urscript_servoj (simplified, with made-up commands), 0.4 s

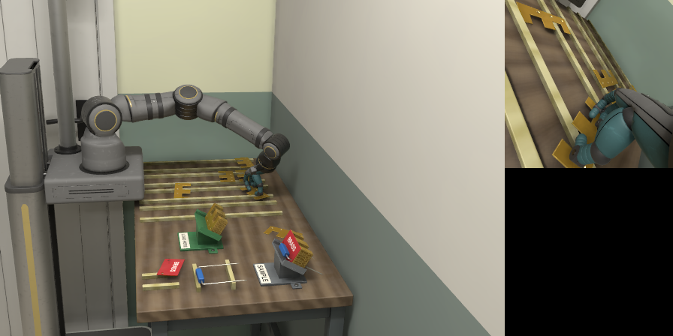R joints -14 80 -60 62 -96 -102 26, 520 -38 858, 3 0 -100, -36 93 -1, 18, tips 14 17 91, 14 60 92, 6 36 62. Torso joints 593. Base. Camera 157 -1789 1626, 19 92 -36, 98 -19 3
servoj([-0.2507, 1.3980, -1.0519, 1.0767, -1.6808, -1.7727, 0.4617])
rq_move(198)
set_thumb([0.014, 0.017, 0.091])
set_index([0.014, 0.060, 0.092])
set_middle([0.006, 0.036, 0.062])
set_torso([0.593])
set_base([0.000, 0.000, 0.0000])

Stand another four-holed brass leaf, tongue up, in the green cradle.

servoj([-0.2489, 1.4000, -1.0514, 1.0748, -1.6805, -1.7719, 0.4611])
rq_move(224)
set_thumb([0.014, 0.024, 0.091])
set_index([0.014, 0.055, 0.092])
